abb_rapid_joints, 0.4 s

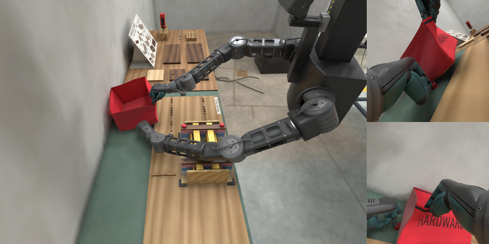R joints 86 10 -103 65 16 -36 101, 762 73 936, 48 31 -82, 84 8 53, 0, tips 5 50 119, 20 32 117, 6 45 63, -10 43 56. L joints 57 21 -60 37 145 -25 -92, 795 163 802, 48 -39 -79, -63 47 -61, 0, tips 21 -44 80, 17 -48 124, 6 -44 75, -10 -40 66. Torso joints 281. Base. Camera 360 919 1698, 18 -69 -70, -97 -25 -1
T_ROB_R: MoveAbsJ [85.7,9.8,-103.3,65.1,15.7,-35.6,101.4], vmax, fine, tool0;
T_ROB_R: g_MoveTo 0.0;
T_ROB_R: Set_thumb [4.8,50.4,119.3];
T_ROB_R: Set_index [20.1,32.3,117.3];
T_ROB_R: Set_middle [6.2,45.3,62.7];
T_ROB_R: Set_ring [-10.2,43.3,55.8];
T_ROB_L: MoveAbsJ [56.8,21.1,-59.7,36.7,144.5,-25.4,-92.2], vmax, fine, tool0;
T_ROB_L: g_MoveTo 0.0;
T_ROB_L: Set_thumb [21.2,-43.8,80.5];
T_ROB_L: Set_index [17.2,-48.0,124.4];
T_ROB_L: Set_middle [5.8,-43.7,74.7];
T_ROB_L: Set_ring [-10.2,-40.1,66.4];
Set_torso [281.5];
Set_base [0.0,0.0,0.0];

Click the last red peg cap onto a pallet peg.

T_ROB_R: MoveAbsJ [85.9,10.1,-103.3,65.4,15.8,-35.8,101.3], vmax, fine, tool0;
T_ROB_R: Set_thumb [17.1,68.5,111.2];
T_ROB_R: Set_index [22.6,21.8,110.0];
T_ROB_R: Set_middle [6.3,45.2,62.4];
T_ROB_L: MoveAbsJ [56.5,20.8,-59.8,36.2,144.4,-25.3,-92.5], vmax, fine, tool0;
T_ROB_L: Set_thumb [21.1,-43.9,80.8];
T_ROB_L: Set_index [15.9,-53.5,124.9];
T_ROB_L: Set_middle [5.8,-43.8,74.7];
T_ROB_L: Set_ring [-10.3,-40.6,66.8];
Set_base [-0.1,-0.1,0.0];
